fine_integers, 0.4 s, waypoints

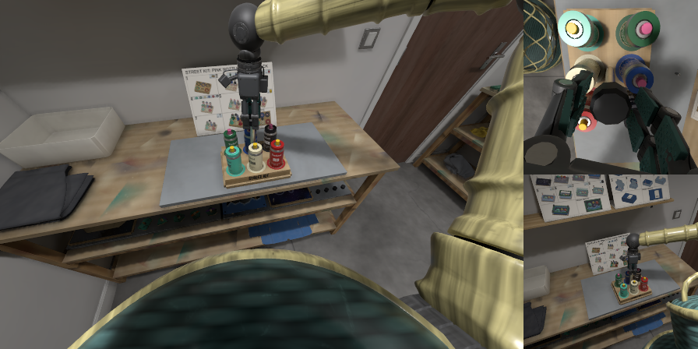R 643 10 1057, 1 0 -100, 99 -12 1, 54. Camera 128 -3 1377, 65 -2 -76, -4 -100 0
64347,963,105660,23456,20801,135,5382

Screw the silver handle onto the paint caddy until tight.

64365,938,105543,12319,28832,78,5384
